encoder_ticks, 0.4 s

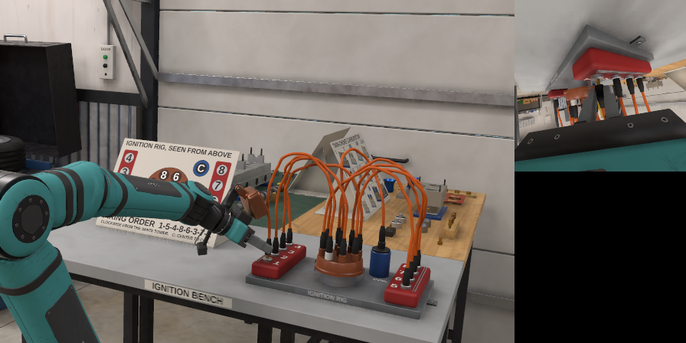R joints -3 -33 137 -59 44 77, 463 -109 91, 64 -55 -53, 65 76 0, 14. Base. Camera -795 -722 539, 87 45 -18, 46 -88 5
2012,1677,3611,1381,2544,2926,14,0,0,2048

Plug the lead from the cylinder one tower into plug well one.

2013,1681,3629,1359,2530,2955,0,0,0,2048
